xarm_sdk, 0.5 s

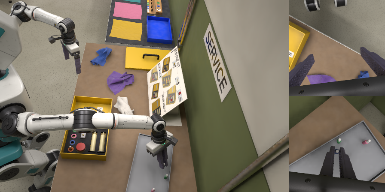R 522 -685 83, 1 -43 -90, -100 -2 0, 13. L 437 55 183, 0 0 -100, 0 100 0, 128. Base. Camera 67 -891 1131, 47 44 -77, 78 -61 13
right.set_servo_cartesian([521.5, -685.3, 82.6, 179.8, -25.2, -88.6])
right.set_gripper_position(86)
left.set_servo_cartesian([437.1, 55.0, 183.4, -180.0, 0.0, -179.9])
left.set_gripper_position(850)
base.move(0.0, 0.0, 0.0)

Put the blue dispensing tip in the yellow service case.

right.set_servo_cartesian([463.0, -610.5, 110.0, 179.6, -25.2, -96.5])
right.set_gripper_position(57)
left.set_servo_cartesian([437.0, 54.8, 183.6, -180.0, 0.0, -180.0])
